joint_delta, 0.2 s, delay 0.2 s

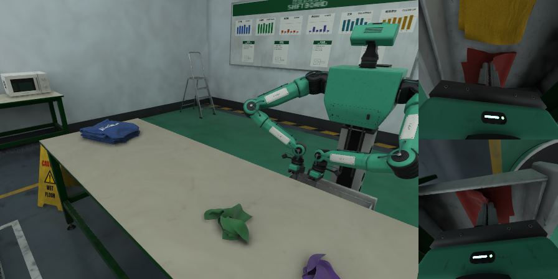R joints 61 43 -125 121 24 -60 16, 332 -180 692, 19 7 -98, -98 1 -19, 3. L joints 56 6 -115 103 37 -74 23, 334 -76 697, 19 -7 -98, 98 0 19, 4. Torso joints 685. Base. Camera 1563 296 1459, -67 -64 -37, -69 72 0

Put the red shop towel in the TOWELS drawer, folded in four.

R497497498493522511491499 L492502501494513511492497 B500500500
